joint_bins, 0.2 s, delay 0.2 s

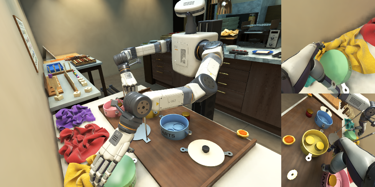R joints 87 9 -83 75 101 -62 -27, 542 128 108, 0 0 -100, 0 100 0, 29, tips 15 16 124, 15 77 125, 7 43 74, -10 40 66, -21 39 59. L joints 70 38 -37 41 41 -64 15, 756 505 70, 4 -3 -100, -93 -37 -3, 96, tips 16 30 112, 21 -124 112, 4 -124 114, -13 -125 110, -29 -120 89. Torso joints 590. Base. Camera 768 867 488, -31 -85 -43, -92 38 -10

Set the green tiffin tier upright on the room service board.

128 128 128 128 128 128 128 78 128 128 128 128 128 128 128 128 128 128 128 128 128 128 128 126 127 128 125 128 132 127 255 128 128 128 128 128 128 128 128 127 128 128 128 128 128 128 128 128 128 128
